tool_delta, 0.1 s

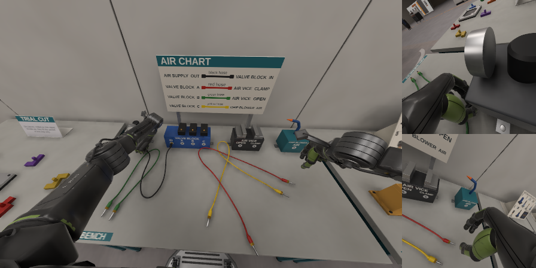R 389 426 285, 0 100 1, 54 -1 84, 28, tips 15 25 124, 24 68 126, 6 68 125, -10 40 66, -22 39 60. L -334 611 496, -8 98 19, 77 -5 63, 12, tips 15 -31 124, 24 -61 125, 7 -56 126, -10 -40 66, -22 -39 60. Base. Camera 628, 0 70 71, 100 0 0

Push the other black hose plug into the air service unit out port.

R500500500500500500501t500500500i500500500m500500500r500500500l500500500 L498499501500500500488t500487497i499506499m499502498r500500498l501499499
